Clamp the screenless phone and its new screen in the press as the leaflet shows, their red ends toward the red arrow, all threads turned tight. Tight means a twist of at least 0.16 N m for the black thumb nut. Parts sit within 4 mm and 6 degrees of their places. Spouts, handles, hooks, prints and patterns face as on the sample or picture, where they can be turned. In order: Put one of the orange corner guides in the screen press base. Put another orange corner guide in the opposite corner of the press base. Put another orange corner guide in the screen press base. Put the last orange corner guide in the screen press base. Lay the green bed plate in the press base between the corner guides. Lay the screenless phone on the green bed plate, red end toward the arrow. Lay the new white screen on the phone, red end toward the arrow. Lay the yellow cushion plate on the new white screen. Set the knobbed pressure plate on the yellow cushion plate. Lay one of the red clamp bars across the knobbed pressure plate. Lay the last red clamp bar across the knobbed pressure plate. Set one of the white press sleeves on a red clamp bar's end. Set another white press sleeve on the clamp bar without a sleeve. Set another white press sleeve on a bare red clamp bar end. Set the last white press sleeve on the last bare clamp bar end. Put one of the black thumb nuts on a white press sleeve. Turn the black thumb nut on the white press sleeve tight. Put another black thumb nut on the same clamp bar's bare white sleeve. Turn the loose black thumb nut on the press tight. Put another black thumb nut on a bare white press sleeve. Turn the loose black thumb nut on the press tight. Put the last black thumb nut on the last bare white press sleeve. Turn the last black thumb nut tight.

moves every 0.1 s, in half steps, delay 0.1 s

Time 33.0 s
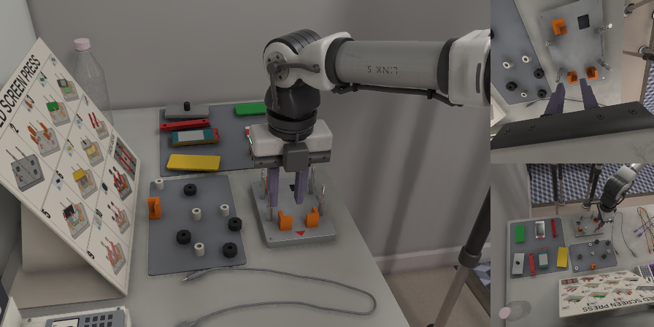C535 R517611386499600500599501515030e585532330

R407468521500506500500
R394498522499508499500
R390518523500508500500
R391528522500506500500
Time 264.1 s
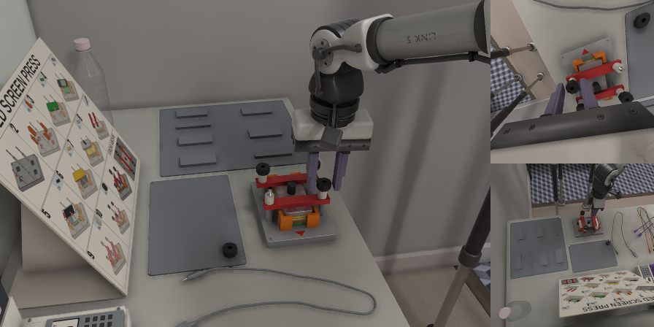C535 R533615394500600501401500488030e590522331

R500500500500496500500
R500500500500500500485
hold
hold
hold
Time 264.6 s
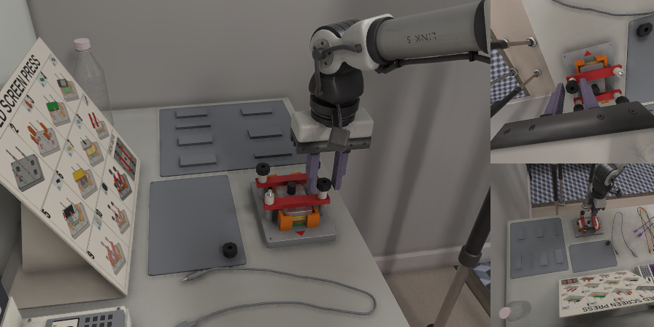C535 R533615394500600501401500486030e590522331

hold
hold
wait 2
R500500500500546500490
R500500500500594500500
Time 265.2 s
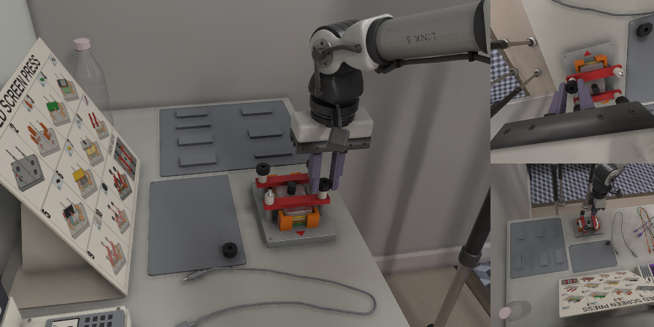C535 R533615394500600501401500490021e590522331

R500500500500612500500
R500500500499614501500
R500500500500614500500
R500500500500614500500
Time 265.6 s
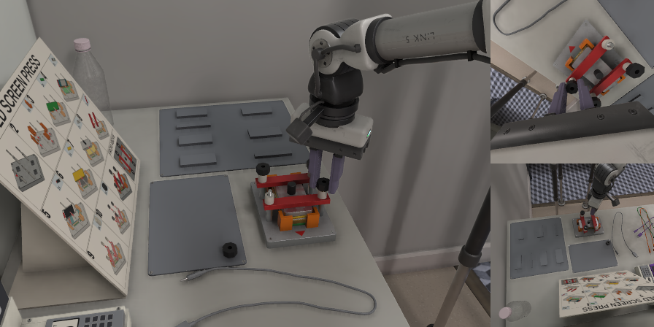C535 R533615394500600500424500565021e589521331

R500500500500614500500
R500500500500614500500
R500500500501614501500
R499500501501616501500
